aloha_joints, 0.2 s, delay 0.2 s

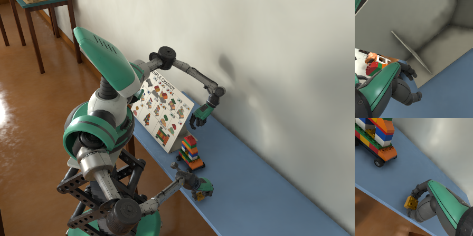R joints 71 49 -90 112 50 -44 26, 454 -61 33, 0 -1 -100, 68 73 -1, 28, tips 15 23 124, 24 65 125, 6 65 126, -10 40 66, -21 39 59. L joints 95 71 -108 89 120 -92 -127, 378 364 83, -1 1 -100, 77 64 0, 41, tips 15 -19 124, 24 -75 125, 6 -75 125, -10 -40 66, -21 -39 60. Torso joints 246. Base. Camera 519 -1072 1285, -14 77 -63, 98 20 3
[1.653, 1.236, -1.880, 1.552, 2.097, -1.603, -2.210, 0.43, 0.015, -0.019, 0.124, 0.024, -0.075, 0.125, 0.006, -0.075, 0.125, -0.010, -0.040, 0.066, -0.021, -0.039, 0.060, 1.233, 0.862, -1.576, 1.956, 0.871, -0.766, 0.455, 0.29, 0.015, 0.023, 0.124, 0.024, 0.065, 0.125, 0.006, 0.065, 0.126, -0.010, 0.040, 0.066, -0.021, 0.039, 0.059, 0.246, 0.000, 0.000, 0.000]

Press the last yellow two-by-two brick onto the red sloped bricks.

[1.652, 1.235, -1.880, 1.551, 2.097, -1.603, -2.212, 0.43, 0.015, -0.019, 0.124, 0.024, -0.074, 0.125, 0.006, -0.075, 0.125, -0.010, -0.040, 0.066, -0.021, -0.039, 0.060, 1.378, 0.792, -1.522, 2.083, 0.950, -0.975, 0.597, 0.11, 0.018, 0.054, 0.114, 0.021, 0.050, 0.120, 0.006, 0.050, 0.120, -0.010, 0.040, 0.061, -0.020, 0.040, 0.055, 0.246, 0.000, 0.000, 0.000]
